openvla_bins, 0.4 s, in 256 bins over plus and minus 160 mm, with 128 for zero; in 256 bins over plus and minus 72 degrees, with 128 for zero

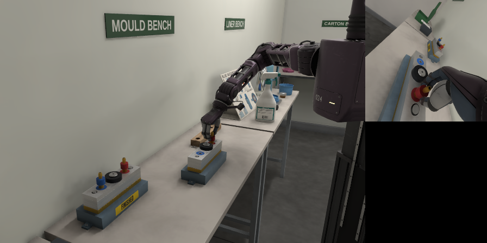R 115 63 1209, -2 94 34, -78 20 -60, 13, tips 8 27 103, 21 55 105, 6 51 104, -8 36 48, -18 35 44. Base. Camera 559, 0 -95 -32

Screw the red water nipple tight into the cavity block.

128 128 128 128 133 130 0 130 120 133 128 133 130 128 132 130 128 128 127 128 129 127 128 128 128
